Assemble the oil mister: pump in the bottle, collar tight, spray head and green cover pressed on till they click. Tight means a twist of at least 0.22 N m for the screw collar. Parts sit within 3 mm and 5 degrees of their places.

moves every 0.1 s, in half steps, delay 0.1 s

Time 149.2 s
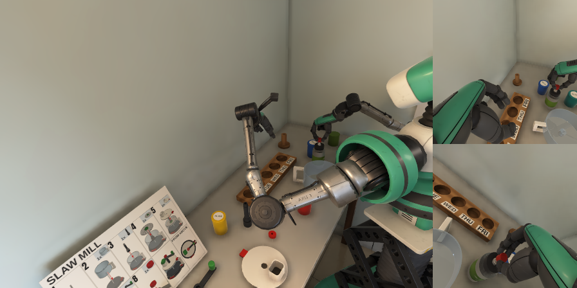C533 R599673496496600500421497561009t515534624i525557625m506560625r490543556l478541551e693668477 L536637465549587505510500401034t515477624i524429625m506429625r490460566l478461560e517648372

hold
hold
hold
hold
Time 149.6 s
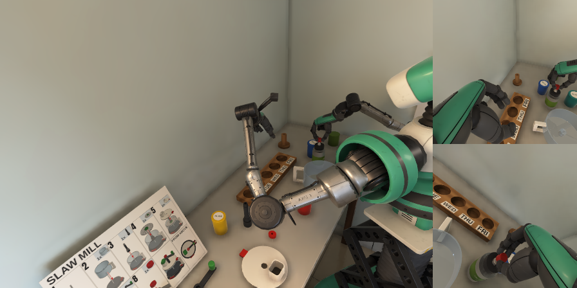C533 R599672496496600500421497561009t515534624i525557625m506560625r490543556l478541551e693668477 L536637465549587505510500401034t515477624i524429625m506429625r490460566l478461560e517648372

hold
R503504500t502522492i497489496m500489495
R503510500t502525490i497487495m500488494
R503514500m500487494
R501516498500500500500
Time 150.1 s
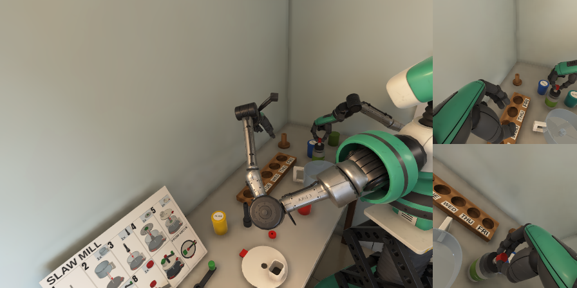C533 R599673496495600500421496561009t515535624i525557625m506560625r490543556l478541551e694668477 L536637465549587505510500401034t515477624i524429625m506429625r490460566l478461560e517648372

R501520498i496488495
R500524500
R502526501t503524491m499487494
R502522501
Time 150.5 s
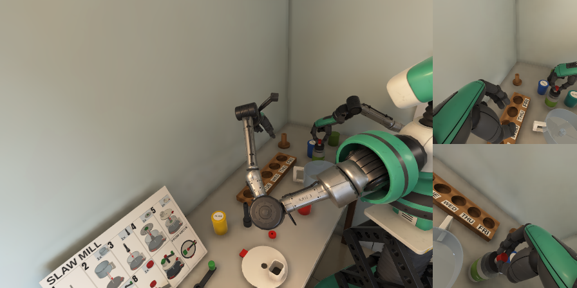C533 R599675496495600500421496561009t514534624i524557625m506560625r490543556l478541551e694669476 L536637465549587505510500401034t515477624i524429625m506429625r490460566l478461560e517648372

hold
Rm500489495
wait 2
R502514501t504525490m499488495
R502506501
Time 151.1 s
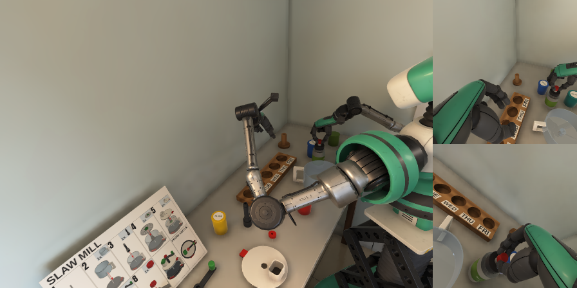C533 R599675496494600501421495561009t514534624i524557625m506560624r490543556l478541551e695669476 L536637465549587506510500401034t515477624i524429625m506429625r490460566l478461560e517648372

R502500501
R502496501t504526489m500487495
hold
hold
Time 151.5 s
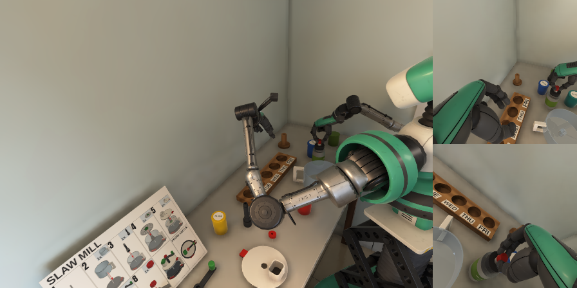C533 R599675496496600500421497561009t514535624i523557625m505560625r490543556l478541551e694669476 L536637465549587505510500401034t515477624i524429625m506429625r490460566l478461560e517648373

Rt504525490
hold
Rt502518494i498491497m500491496
Rt501506498i499497499m500497499
Rt500499500i500501500m500501500
Rt500499500i500501500m500501500
Rt500499500i500502500m500502500
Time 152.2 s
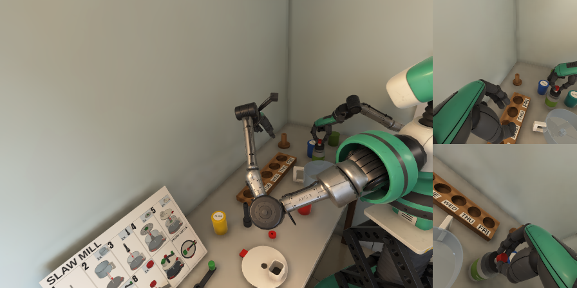C533 R599674496496600500421497561012t514533624i524559626m506562626r490543556l478541551e694669476 L536637465549587505510500401034t515477624i524429625m506429625r490460566l478461560e517648372

Rt500498500i500502500m500502500
Rt500495500i500507500m500506500r500499501l500499501
Rt501489500i500514499m500512499r500498504l500499504
Rt501487500i500515499m500512499r500499504l500499503
Ri500510500m501507500r500499507l501499506
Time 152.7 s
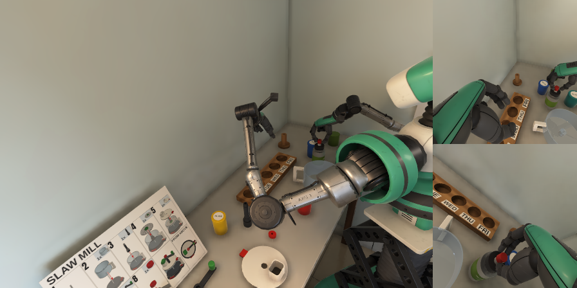C533 R599674496496600500421497561024t514528624i524566625m506568625r490542557l478541552e694669476 L536637465549587505510500401034t515477624i524429625m506429625r490460566l478461560e517648372

Rl501499504
Rr500499505l501499504
Rr500500502
Rr500500502
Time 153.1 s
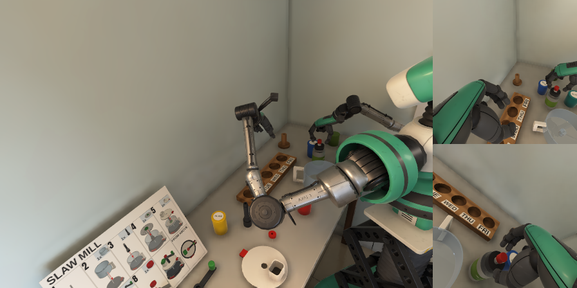C533 R599674496496600500421497561042t515518624i524576625m507575625r490540564l479539558e694669476 L536637465549587505510500401034t515477624i524429625m506429625r490460566l478461560e517648372

Rl500500501
hold
R500496500
R500478500
R501458498
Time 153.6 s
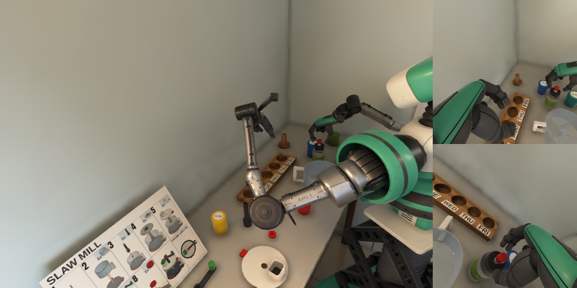C533 R599674496496600500421497561043t515518624i524576625m507575625r490540566l479539560e694669476 L536637465549587505510500401034t515477624i524429625m506429625r490460566l478461560e517648372

R503440500
R503430500
R503440500
R503458500
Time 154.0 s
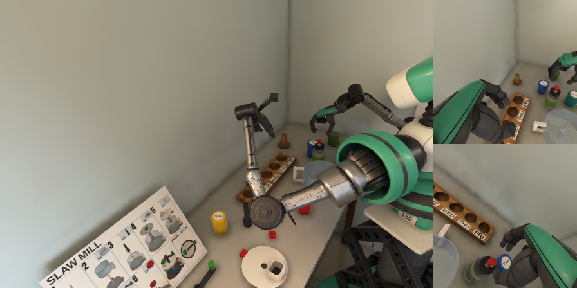C533 R599660496495600500421496561043t515518624i524576625m507575625r490540566l479539560e689663481 L536637465549587505510500401034t515477624i524429625m506429625r490460566l478461560e517648372

R501478498
R500492500
hold
hold
R511510516504494498500t500497500i500503500m500503500
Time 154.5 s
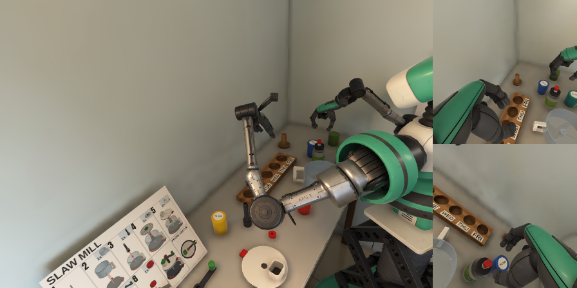C533 R599657496496600500421497561043t515518624i524576625m507575625r490540566l479539560e688662482 L536637465549587505510500401034t515477624i524429625m506429625r490460566l478461560e517648372

R525522533511488496500t500492500i500508500m500509500
R541536553515482494500t500486500i500514500m500514500
R551542565519478492500t500487500i500513500m500513500
R556548572520476490500
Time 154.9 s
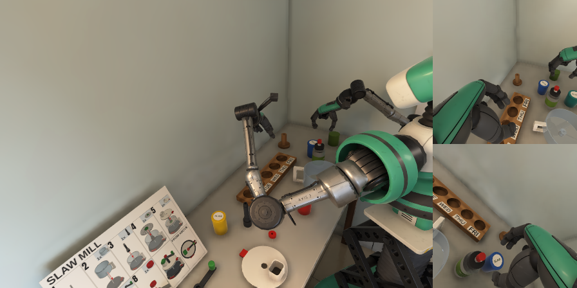C533 R606663505499600508415495553063t515508624i524586626m507586626r490540566l479539560e699663480 L536637465549587505510500401034t515477624i524429625m506429625r490460566l478461560e517648372

R555550573520476490500
R556550576522476491500
R557550575522476491500
R557550575520476490500
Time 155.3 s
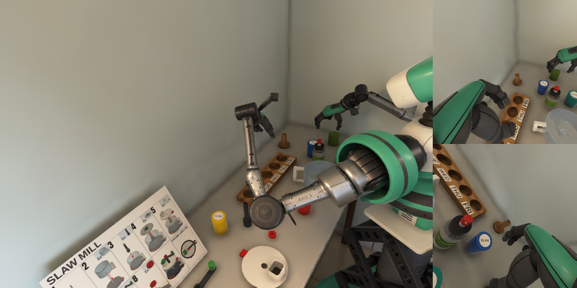C533 R617672519503598521408495538074t515502624i524591626m507591625r490540566l479539560e709662478 L536637465549587505510500401034t515477624i524429625m506429625r490460566l478461560e517648372

R557550575520476490500
R555550571520476490500
R550548564519480492500
R533542542514486495500
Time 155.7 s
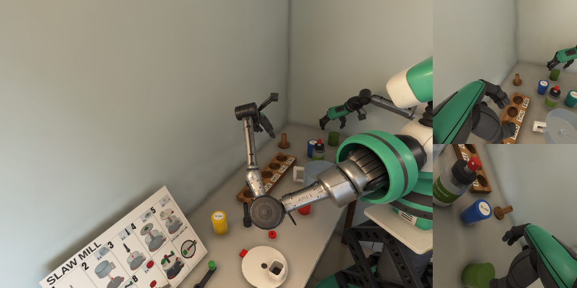C533 R629683535506593536402498520074t515502624i524591625m507591625r490540566l479539560e719661474 L536637465549587505510500401034t515477624i524429625m506429625r490460566l478461560e517648372

R516536519507494498500
R504522505
hold
hold
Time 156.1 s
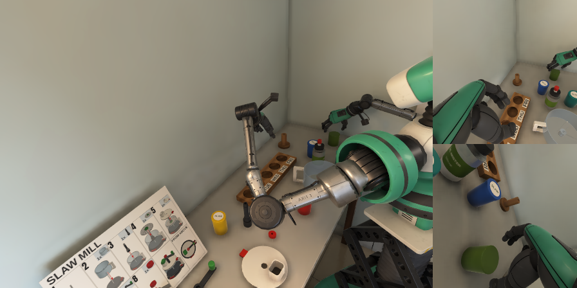C533 R634690541506591542401500514074t515502624i524591625m507591625r490540566l479539560e722662472 L536637465549587505510500401034t515477624i524429625m506429625r490460566l478461560e517648372

hold
hold
R504514495
R506530489
R506536492
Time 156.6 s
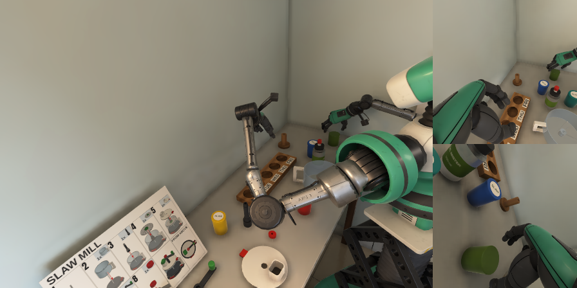C533 R634691541506591542401500514074t515502624i524591625m507591625r490540566l479539560e722662472 L536637465549587505510500401034t515477624i524429625m506429625r490460566l478461560e517648372

R502532497
R501528498
R500518500
R500508500
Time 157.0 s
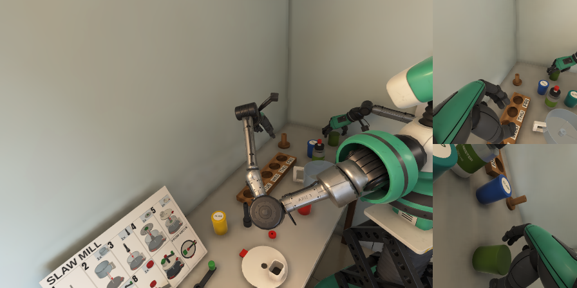C533 R635698540506591542401500514074t515502624i524591625m507591625r490540566l479539560e723664470 L536637465549587505510500401034t515477624i524429625m506429625r490460566l478461560e517648372

hold
hold
Rt500505500i500498500m500497500
R498500499t500507500i500495500m500495500
hold
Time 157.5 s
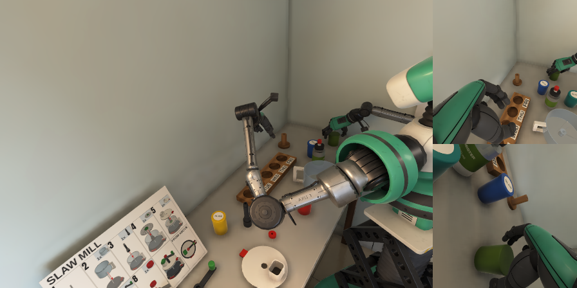C533 R635700540506591542401500514071t515504624i524591625m507590625r490540566l479539560e723664470 L536637465549587505510500401034t515477624i524429625m506429625r490460566l478461560e517648372

Rt500506500i500495500m500495500
R500500500t500505500i500495500m500495500
Rt500505500i500495500m500495500
Rt500504500i500495500m500495500
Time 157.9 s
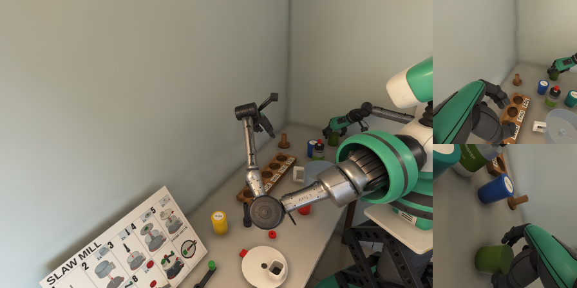C533 R635700540506591542401500514057t515511624i524584625m507583626r490540566l479539560e723664470 L536637465549587505510500401034t515477624i524429625m506429625r490460566l478461560e517648372

Rt500504500i500495500m500495500
Rt500499500i500495500m500499500
Ri500495500
Rt501506500i500498500m500497499
Rt502520498i499493499m499491498r500500497l500500498
Rt503532494i499488498m499485496l501500497
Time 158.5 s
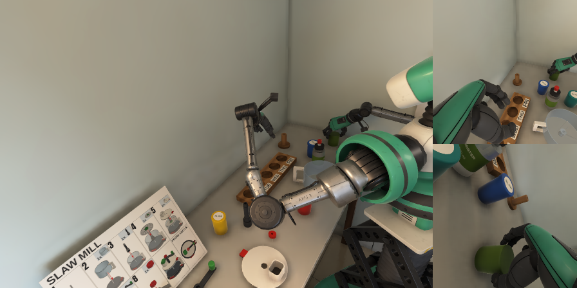C533 R635700540506591542401500514053t515512624i524578626m507580625r490540566l479539560e723664470 L536637465549587505510500401034t515477624i524429625m506429625r490460566l478461560e517648372

Rt502533492i498485497m499484496r500500497
Rt502532492i498483497m500483496r500500497l501501497
Rt502532492r500500497
Rm500482495l500500498
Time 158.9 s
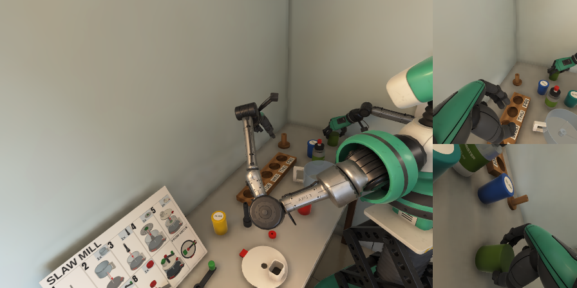C533 R635700540506591542401500514048t515515624i524578625m506579625r490540562l479540556e723664470 L536637465549587505510500401034t515477624i524429625m506429625r490460566l478461560e517648372

Rr500500497l500500498
hold
Rm500483495r500501497l500501498
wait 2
Rr500501498l500501498
hold
R501496498
R500478497500498500500r499501499
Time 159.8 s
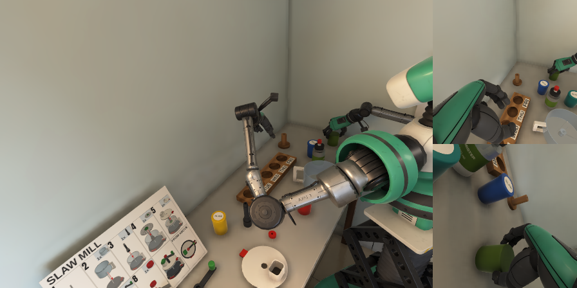C533 R635700540506591542401500514048t515515624i524578625m505579625r490542557l478541551e723664470 L536637465549587505510500401034t515477624i524429625m506429625r490460566l478461560e517648372

R494456491500494500500
R480438473500484500500
R467430453501474498500
R459428442501468498500
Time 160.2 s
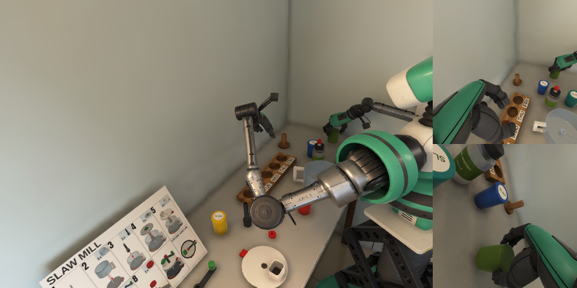C533 R633692537503591542400500508048t515515625i524578625m505579625r490542556l478542551e723662471 L536637465549587505510500401034t515477624i524429625m506429625r490460566l478461560e517648372

R455428437500466500500
R453428435500466500500
R452428434498464499500
R452428437498464499500t501532492r500501500
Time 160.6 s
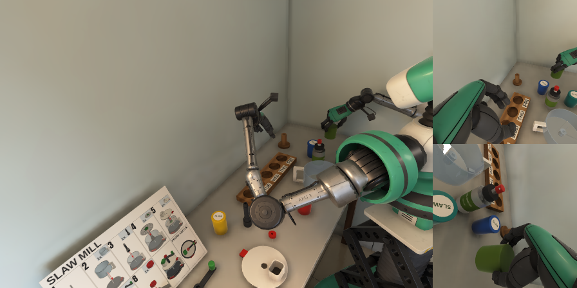C533 R623676524493590543401500484048t515515625i524578625m505579625r490542556l478542551e720659475 L536637465549587505510500401034t515477624i524429625m506429625r490460566l478461560e517648372

R452430437497464500500
R453430435499464502500
R452428437500464500500
R452430437500464500500
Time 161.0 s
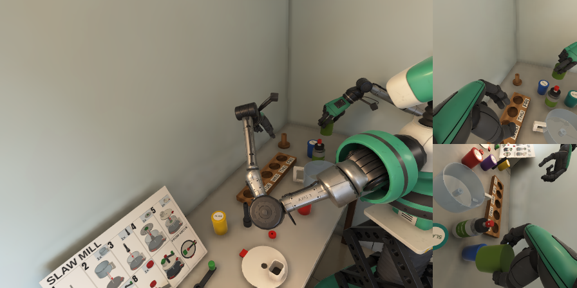C533 R612661511482590539409500458048t514515624i524578625m505579625r490543556l478542551e710655482 L536637465549587505510500401034t515477624i524429625m506429625r490460566l478461560e517648372

R454440438498466499500
R461482446498472499500
R470526460500478500500
R484544478499486502500
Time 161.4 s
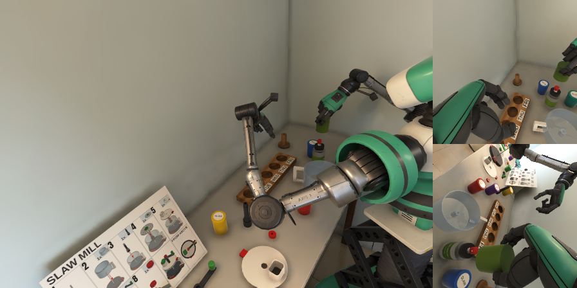C533 R601650498474591533422501437048t514515624i524578625m505579625r490543556l478542551e698651486 L536637465549587505510500401034t515477624i524429625m506429625r490460566l478461560e517648372

R495540494
R502522501
R502508501
hold
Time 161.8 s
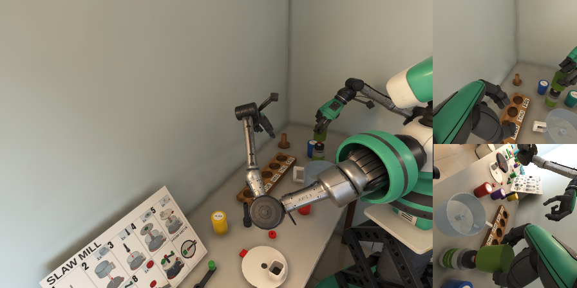C533 R599658495471591531426500432048t514515624i524578625m505579625r490543556l478542551e698655484 L536637465549587505510500401034t515477624i524429625m506429625r490460566l478461560e517648372

hold
R503512502498500499500
R506528505
R506536505
